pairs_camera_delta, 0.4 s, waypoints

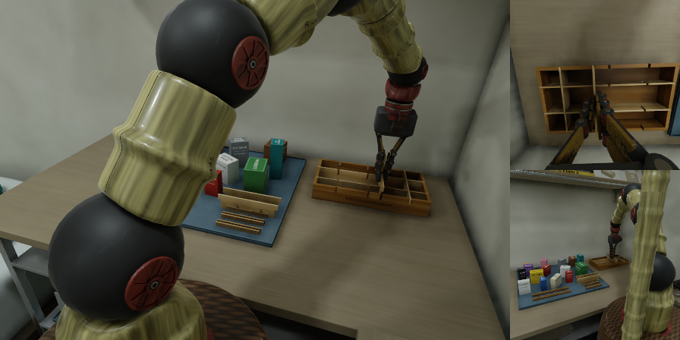R 347 8 905, -2 87 49, -96 -15 22, 3. Base. Camera 515, 1 -87 -49

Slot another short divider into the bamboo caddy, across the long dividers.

position x=+0 y=+14 z=+9 rotation rx=-0.1 ry=+0.0 rz=+0.0 grip=-3 | base forward=+0 left=+0 turn_left=+0.0
